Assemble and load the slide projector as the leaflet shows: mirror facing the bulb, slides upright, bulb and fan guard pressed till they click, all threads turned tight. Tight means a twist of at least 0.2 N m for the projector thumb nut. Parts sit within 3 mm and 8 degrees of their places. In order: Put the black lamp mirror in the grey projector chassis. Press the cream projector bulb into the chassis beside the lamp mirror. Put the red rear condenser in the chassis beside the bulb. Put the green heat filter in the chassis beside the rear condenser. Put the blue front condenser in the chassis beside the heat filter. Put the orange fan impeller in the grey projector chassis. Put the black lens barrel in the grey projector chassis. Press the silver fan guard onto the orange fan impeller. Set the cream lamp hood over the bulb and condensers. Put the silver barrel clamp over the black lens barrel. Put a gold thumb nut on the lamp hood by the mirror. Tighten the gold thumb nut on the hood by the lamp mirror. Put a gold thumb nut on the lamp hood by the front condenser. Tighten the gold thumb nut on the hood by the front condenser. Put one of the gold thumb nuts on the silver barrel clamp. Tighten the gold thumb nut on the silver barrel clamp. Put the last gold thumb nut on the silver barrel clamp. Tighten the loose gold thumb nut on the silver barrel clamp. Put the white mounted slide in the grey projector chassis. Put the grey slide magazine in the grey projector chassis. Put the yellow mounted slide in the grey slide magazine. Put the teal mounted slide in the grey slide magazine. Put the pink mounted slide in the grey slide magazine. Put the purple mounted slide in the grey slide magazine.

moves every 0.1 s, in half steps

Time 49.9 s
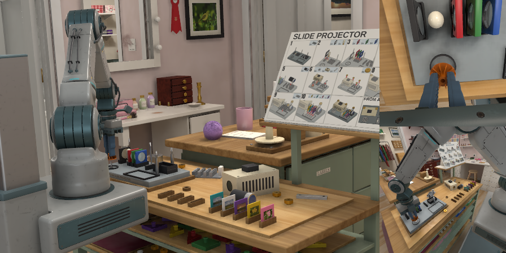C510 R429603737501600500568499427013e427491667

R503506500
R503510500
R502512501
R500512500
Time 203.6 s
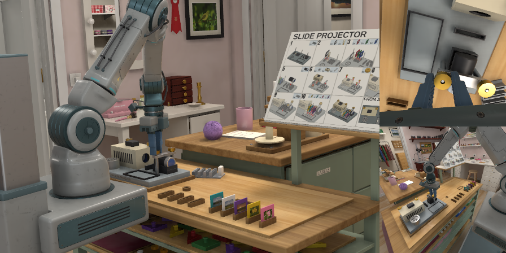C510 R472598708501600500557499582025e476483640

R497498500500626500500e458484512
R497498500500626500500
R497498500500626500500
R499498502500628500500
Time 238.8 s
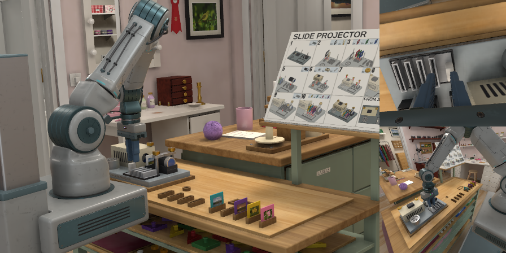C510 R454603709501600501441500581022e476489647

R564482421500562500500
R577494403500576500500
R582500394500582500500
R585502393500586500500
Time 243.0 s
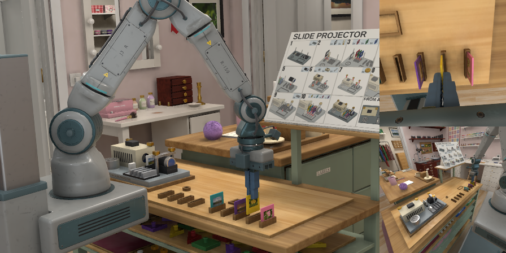C510 R540605600500600499569499427002e487478593

R463424547
R446424567
R432434584
R427450593
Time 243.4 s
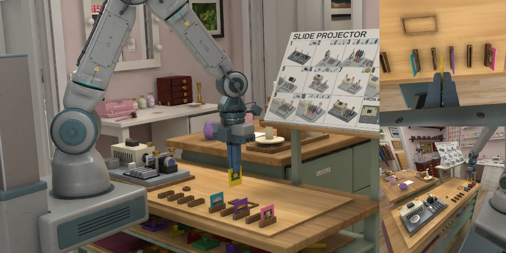C510 R529591615501600499569499427002e472469599

R422472599
R418488603
R414498605
R415502604500500500500
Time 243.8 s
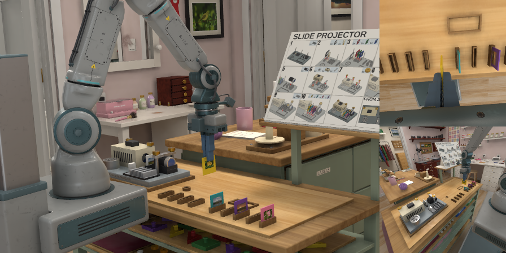C510 R512588636501600499569499427002e461465605

R417504605
R417508605
R415510607
R417512605
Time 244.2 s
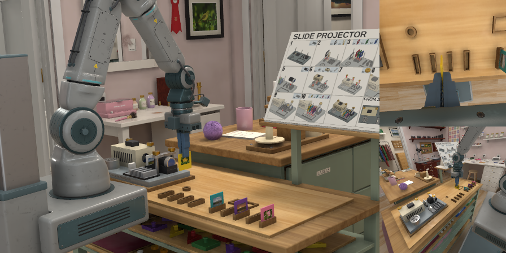C510 R495590658501600499569499427002e457465613

R417512608
R417512605
R417512605e503516555
R417512605
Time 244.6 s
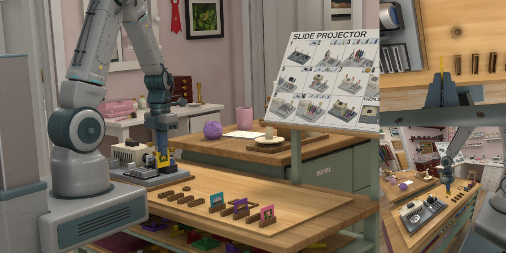C510 R478592680501600499569499427002e456467624

R418512606
R417512605
R421514600
R430516590
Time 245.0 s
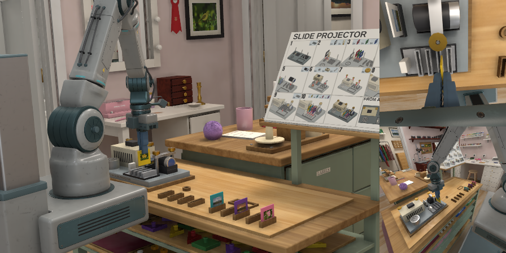C510 R461595701501600499569499427002e454472638

R450518565
R469518540
R487512515
hold
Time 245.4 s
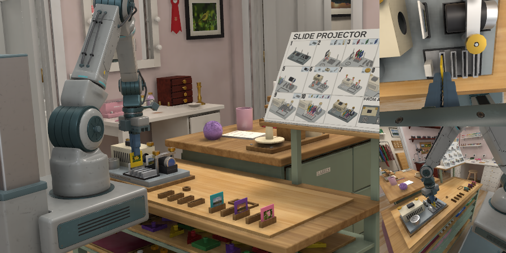C510 R455598708501600500569499427002e453477646

hold
hold
hold
R500504500500502500500
R500508500
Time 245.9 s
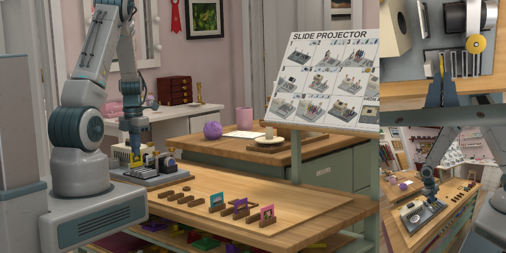C510 R455598708501600500568499427002e453477646

R500512500
R501512498
R501512498
R501512498
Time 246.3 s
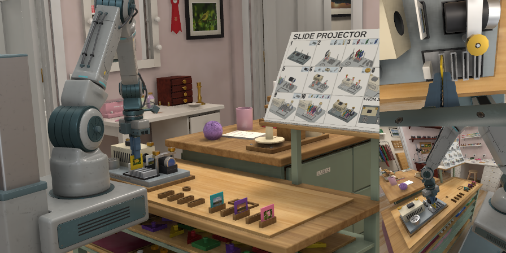C510 R455601708501600500568499427002e453478648

R500512500
R500512500
R500512500
R500510500
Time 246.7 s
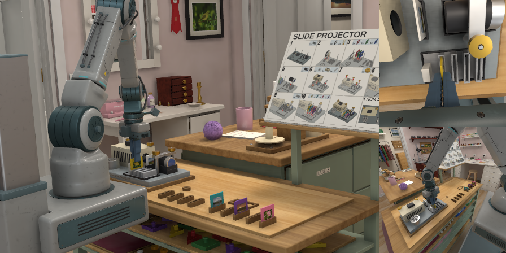C510 R455603708501600500568499427002e453479649

R500506500
hold
hold
R500500500500500500510
